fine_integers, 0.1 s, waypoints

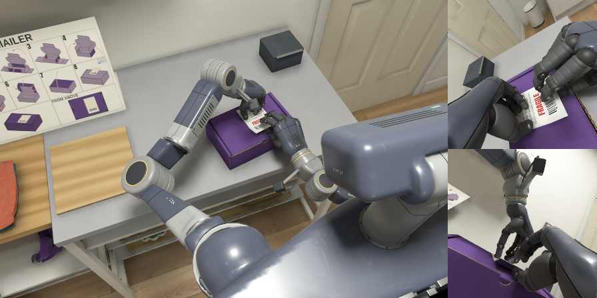R 482 -47 898, 87 16 -47, 47 4 88, 16, tips 15 30 124, 24 61 126, 6 61 125, -10 40 65, -21 39 58. L 544 -23 890, -1 5 -100, -33 94 5, 19, tips 15 -29 125, 21 -62 125, 4 -64 125, -12 -65 122, -27 -67 109. Base. Camera -72 270 1715, 53 -17 -83, -34 -94 -2
48177,-4668,89849,14879,16937,10578,1586,1515,3035,12405,2368,6106,12557,638,6136,12505,-967,4030,6495,-2124,3897,5806,54448,-2257,89021,5336,-30924,-853,1912,1512,-2925,12462,2089,-6248,12492,431,-6426,12524,-1242,-6510,12166,-2742,-6659,10884,0,0,0

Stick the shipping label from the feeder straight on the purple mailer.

47609,-4649,89938,14712,16961,10511,1790,1618,2826,12483,2364,6085,12530,636,6146,12503,-966,4029,6611,-2107,3903,5917,54423,-2099,88281,5360,-30887,-998,2678,1549,-2975,12466,2120,-7450,12718,410,-6582,12633,-1243,-6579,12164,-2747,-6643,10882,-66,-8,-2
